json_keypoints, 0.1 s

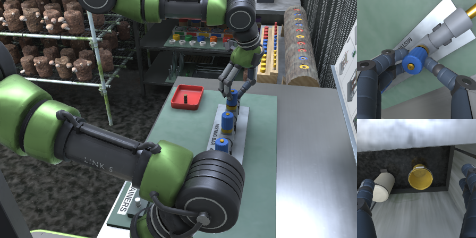R 624 -271 88, 0 0 -100, 100 0 0, 126, tips 0 -75 146, 12 74 147, -12 74 147. L 688 275 117, -24 -19 -95, 72 63 -31, 22, tips 0 19 145, 12 -20 146, -12 -19 146. Base. Camera 728 -549 617, -20 79 -58, 98 21 -4
{"right": {"points": [624.8, -270.6, 207.9, 551.4, -270.6, 88.1, 697.5, -270.6, 87.7], "thumb": [0.0, -74.9, 145.6], "index": [11.5, 73.6, 146.7], "middle": [-11.5, 73.6, 146.7]}, "left": {"points": [717.2, 297.7, 230.9, 703.3, 288.2, 110.2, 673.3, 261.9, 123.0], "thumb": [0.0, 19.1, 145.0], "index": [11.5, -20.4, 146.4], "middle": [-11.5, -19.3, 146.1]}, "base": [0.0, 0.0, 0.000]}

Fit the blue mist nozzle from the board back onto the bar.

{"right": {"points": [624.6, -270.6, 207.9, 551.4, -270.6, 88.1, 697.5, -270.6, 87.8]}, "left": {"points": [720.1, 292.7, 230.9, 699.8, 281.5, 112.3, 676.6, 268.0, 120.9], "thumb": [0.0, 18.1, 144.5], "index": [11.5, -19.5, 145.9], "middle": [-11.5, -18.3, 145.6]}, "base": [0.0, -0.1, 0.000]}
